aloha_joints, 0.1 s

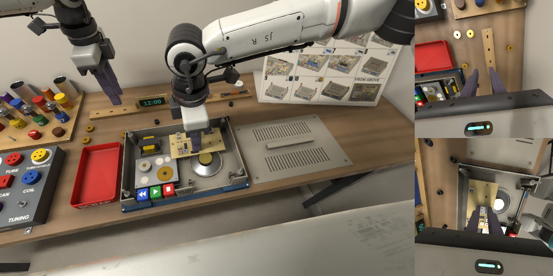R joints 103 16 -107 101 -80 74 -11, 412 -27 55, 0 0 -100, -100 -3 0, 21. L joints 106 21 -118 61 -66 79 -54, 591 185 98, 0 0 -100, 100 2 0, 33. Torso joints 326. Base. Head -10 55. Camera 141 -12 464, 56 -10 -82, -17 -99 0
[1.857, 0.367, -2.056, 1.072, -1.151, 1.382, -0.947, 0.26, 1.792, 0.287, -1.874, 1.755, -1.402, 1.300, -0.185, 0.16, 0.326, 0.000, 0.000, 0.000, -0.173, 0.961]

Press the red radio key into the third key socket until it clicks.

[1.857, 0.367, -2.056, 1.072, -1.151, 1.382, -0.947, 0.26, 1.791, 0.287, -1.875, 1.756, -1.405, 1.298, -0.183, 0.28, 0.326, 0.000, 0.000, 0.000, -0.173, 0.961]
